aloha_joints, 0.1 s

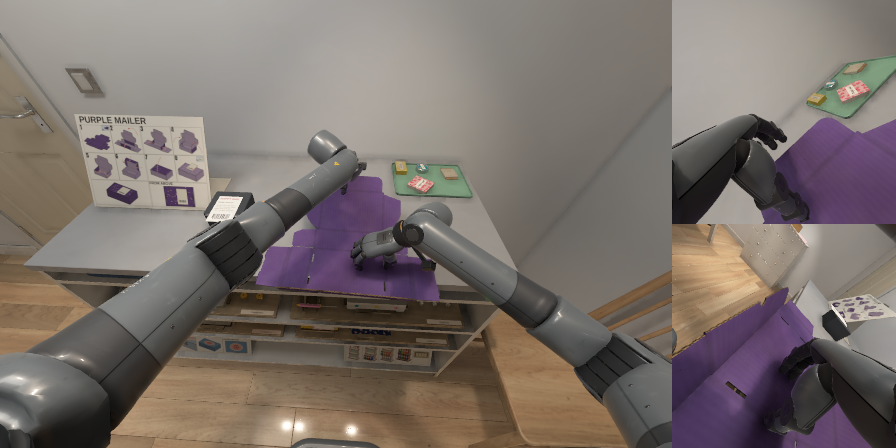R joints 33 42 -42 102 71 -63 -44, 550 -76 871, 15 -1 -99, 5 100 0, 56, tips 17 11 124, 27 82 124, 6 83 124, -16 83 121. L joints 67 9 -43 40 31 -46 30, 811 3 971, 17 -7 -98, -96 23 -18, 86, tips 17 5 124, 28 -98 125, 6 -98 125, -17 -98 121. Torso joints 693. Base. Camera 129 3 1450, 70 4 -71, 5 -100 0
[1.170, 0.151, -0.753, 0.695, 0.542, -0.794, 0.521, 0.90, 0.017, 0.005, 0.124, 0.028, -0.098, 0.125, 0.006, -0.098, 0.125, -0.017, -0.098, 0.121, 0.573, 0.727, -0.732, 1.786, 1.240, -1.102, -0.774, 0.58, 0.017, 0.011, 0.124, 0.027, 0.082, 0.124, 0.006, 0.083, 0.124, -0.016, 0.083, 0.121, 0.693, 0.000, 0.000, 0.000]

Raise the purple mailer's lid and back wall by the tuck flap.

[1.180, 0.143, -0.762, 0.659, 0.551, -0.766, 0.517, 0.90, 0.017, 0.005, 0.123, 0.028, -0.098, 0.124, 0.006, -0.098, 0.125, -0.017, -0.099, 0.121, 0.577, 0.718, -0.758, 1.769, 1.212, -1.104, -0.767, 0.61, 0.017, 0.011, 0.124, 0.028, 0.088, 0.125, 0.006, 0.083, 0.124, -0.016, 0.083, 0.121, 0.692, 0.000, 0.000, 0.000]
